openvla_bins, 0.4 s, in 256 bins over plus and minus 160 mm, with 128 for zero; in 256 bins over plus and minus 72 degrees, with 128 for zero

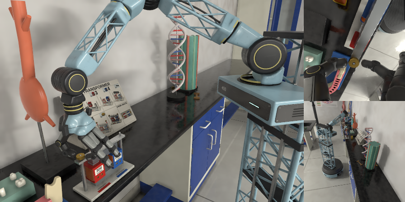R -250 199 743, 1 94 34, 97 7 -24, 36, tips 0 -30 157, 30 124 157, 0 29 160, -30 125 157. Base. Camera 594, -2 -94 -34

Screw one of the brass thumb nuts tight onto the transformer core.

128 128 128 128 110 121 60 128 128 128 128 128 128 128 128 128 128 128 128 128 128 128
